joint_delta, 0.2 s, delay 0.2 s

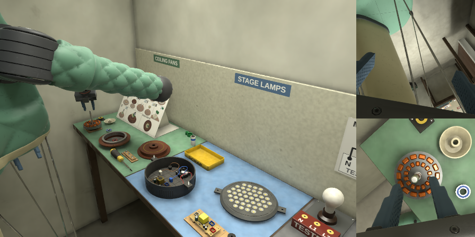R joints 67 10 -91 102 50 -78 -127, 634 256 143, 26 23 -94, 66 -75 0, 38. L joints -42 33 6 132 71 -85 42, 244 278 -8, -16 -65 -74, 51 -70 50, 110. Torso joints 869. Base. Camera -295 -895 679, 79 46 -41, 50 -87 -2

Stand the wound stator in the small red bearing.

R487494489476486520493500 B500500500
